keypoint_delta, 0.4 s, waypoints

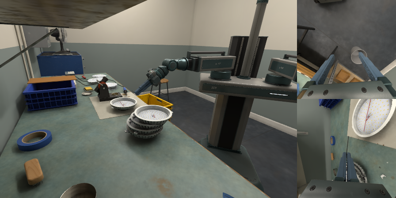R -52 256 780, -72 58 -38, 51 82 27, 2. L 613 357 257, 0 100 0, 96 0 -29, 80. Camera 397, 1 35 94, 100 -3 0

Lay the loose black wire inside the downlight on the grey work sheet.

R413526592536556523551552531 L500500500500500500500500500
